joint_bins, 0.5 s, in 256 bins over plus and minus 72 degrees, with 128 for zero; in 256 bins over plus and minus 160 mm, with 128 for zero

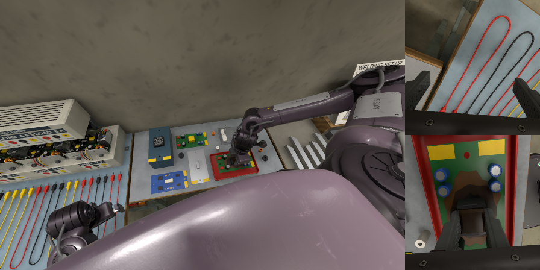R joints 80 68 -123 118 -53 -22 57, 312 -288 72, 0 -1 -100, -98 22 0, 29. L joints -40 11 2 137 11 -92 5, 279 289 132, 10 15 -98, -18 97 13, 110. Torso joints 870. Base. Camera 117 -28 747, 49 -21 -85, -39 -92 0

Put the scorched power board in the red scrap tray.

124 126 127 123 133 128 125 48 128 128 128 128 128 128 128 255 128 128 128 128
